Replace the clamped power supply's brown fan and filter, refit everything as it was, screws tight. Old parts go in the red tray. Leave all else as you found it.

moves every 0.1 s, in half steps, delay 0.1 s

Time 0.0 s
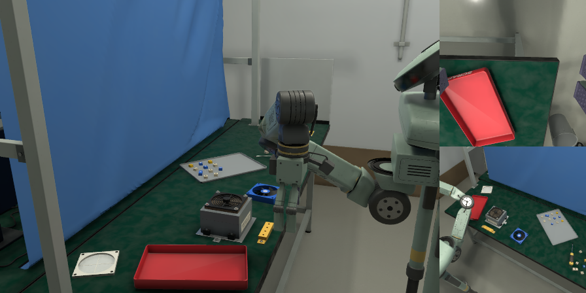C518 R537606451500600500467500406120e541586531

hold
R500494500
R500482500e500482500
R500466500e500466500
R500454500e502456499
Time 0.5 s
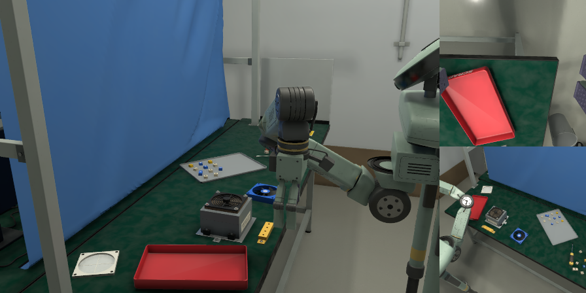C518 R537602451500600500467500406120e541582531

R500452500e501456497
R500454500e499456498
R500456500e500456500
R500458500e500458500
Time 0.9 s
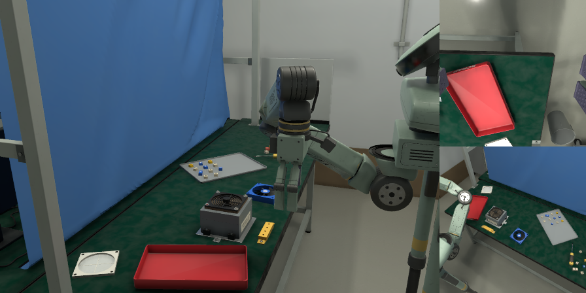C518 R537592451500600500467500406120e542572531

R500460500e500458500
R500466500e499462503
R500480500e497472503
hold
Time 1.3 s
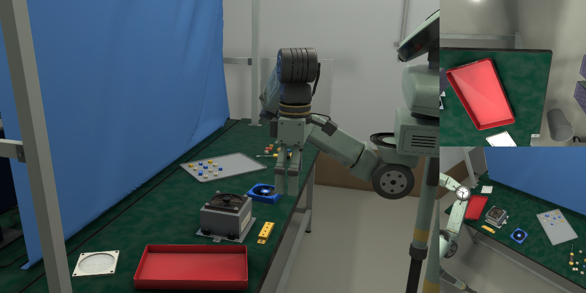C518 R537585451500600500466500406120e541564531

hold
hold
hold
R499498504
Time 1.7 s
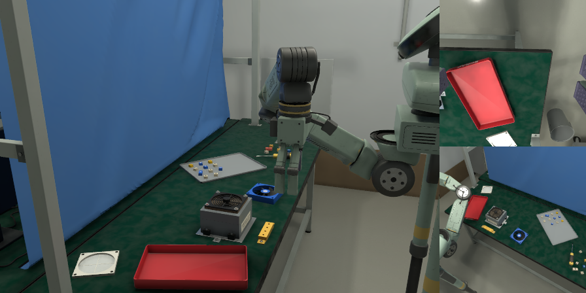C518 R537585451500600500466500406120e541564531

R494498527500508500500
R487500557500518500500
R480500591500528500500
R477498613500534500500
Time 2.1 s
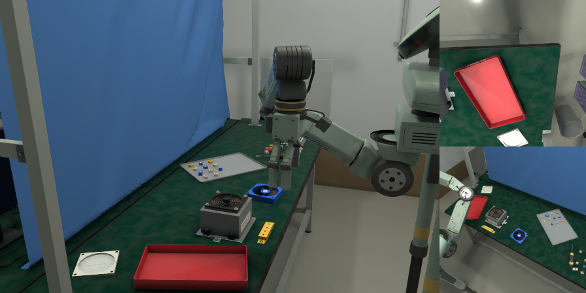C518 R534585462500600500456500410120e543565541

R478498630500540500500e546506613
R480500631502540499500e560500611
R482498630502540499500e570496603
R485498632502540499500e579498598
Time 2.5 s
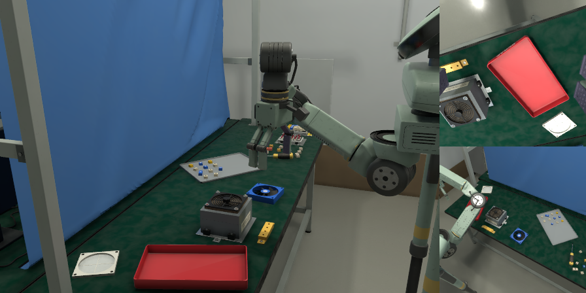C518 R530585489500600499431499427120e555566565

R488498635502540499500e585498590
R493498631502540499500e587498578
R496498626502540499500e588498568
R497500623502538499500e589498559
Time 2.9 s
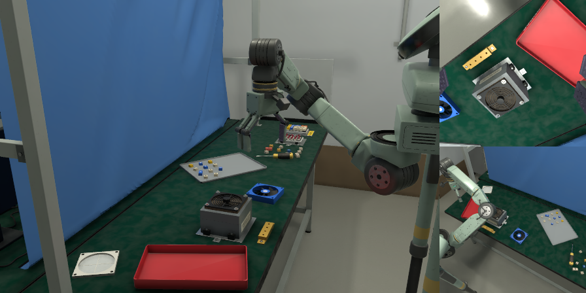C518 R528584518500600500413500451120e574566583

R499500597500528500500e568496539
R499498568502520499500e548498524
R501500534502512499500e522498509
R501500508e507498502
